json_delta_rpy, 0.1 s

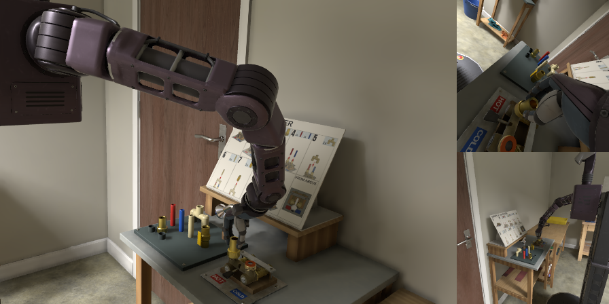R 434 -193 83, 0 0 -100, 8 100 0, 17, tips 11 24 104, 21 53 106, 5 53 105, -8 34 51, -18 33 46. Base. Camera -124 -842 513, 61 76 -23, 79 -62 6

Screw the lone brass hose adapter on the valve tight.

{"arm": {"position": {"x": 0.2, "y": 0.5, "z": 0.5}, "rotation": {"roll": 0.0, "pitch": 0.1, "yaw": -10.7}, "grip": 0.03, "ring": {"ring_x": 0.1, "ring_y": -0.1, "ring_z": -1.2}, "little": {"little_x": -0.1, "little_y": 0.0, "little_z": -0.9}}}
